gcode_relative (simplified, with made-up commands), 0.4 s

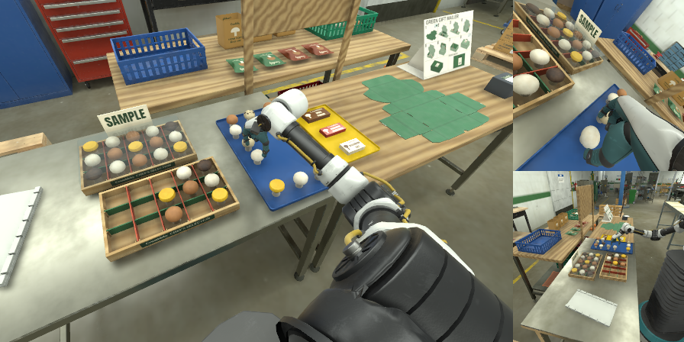R 504 -480 926, -1 1 -100, 100 2 0, 42, tips 15 8 124, 15 86 125, 6 43 74, -10 40 65, -21 39 59. Base. Head -43 46. Camera 62 -61 1471, 49 -47 -73, -68 -73 1

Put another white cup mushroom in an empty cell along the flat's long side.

G91 G1 X1.2 Y-5.5 Z-1.9 A0.4 B0.2 C-0.3 S41.6
